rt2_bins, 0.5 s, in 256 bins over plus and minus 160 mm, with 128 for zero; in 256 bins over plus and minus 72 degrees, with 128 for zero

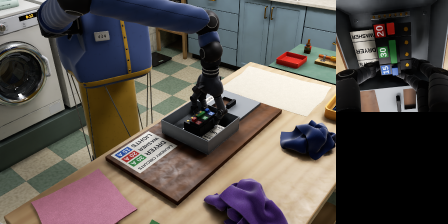R 715 190 71, -2 -1 -100, -97 -24 2, 51, tips 0 -38 175, 15 52 178, -15 18 173. Base. Camera 1712 -386 808, -79 32 -53, 41 91 -5

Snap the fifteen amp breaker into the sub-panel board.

0 129 128 135 128 128 128 195 128 129 127 128 130 129 128 128 128 128 128 128
